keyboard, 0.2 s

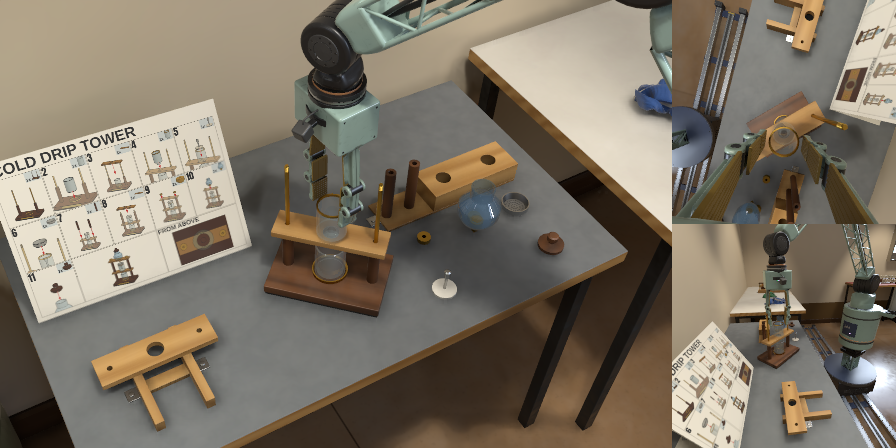R 26 1058 1023, 0 100 0, -61 0 79, 69. Base. Camera 1275, 2 74 67, 100 -3 0

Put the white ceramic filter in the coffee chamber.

> d2 r38 w4 q1 x38
